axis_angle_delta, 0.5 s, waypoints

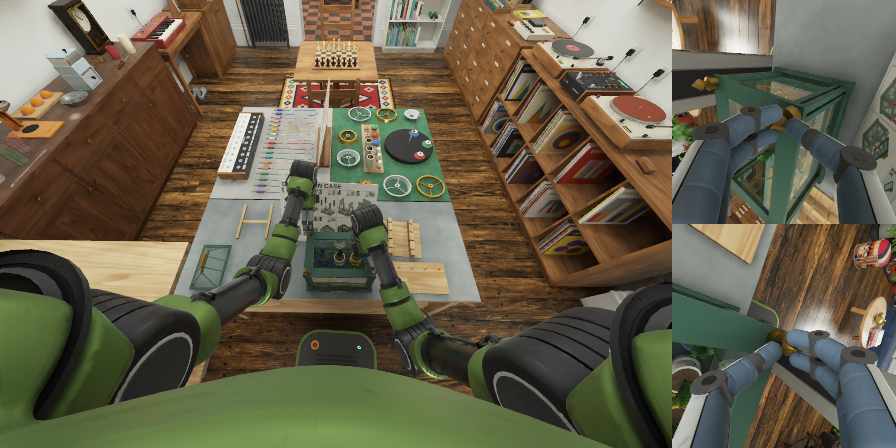R 372 -110 225, -51 -34 -79, -65 -45 61, 5, tips 0 -11 144, 12 11 146, -12 12 146. L 527 130 224, -62 -2 -79, 79 4 -62, 4, tips 0 10 144, 12 -10 146, -12 -13 146. Base. Camera 102 4 986, 51 3 -86, 5 -100 0

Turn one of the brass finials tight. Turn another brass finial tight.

right position: -0.2 -0.1 0.2; rotation: -0.87 0.35 0.35 0.6; gripper: 2.2; thumb: 0.0 -1.0 0.1; index: 0.0 0.9 0.1; middle: 0.0 0.8 0.0
left position: 0.0 -0.2 0.2; rotation: -0.72 -0.07 -0.69 0.4; gripper: 2.1; thumb: 0.0 1.1 0.2; index: 0.0 -1.0 0.0; middle: 0.0 -0.7 0.1
base: 0.0 0.0 0.0
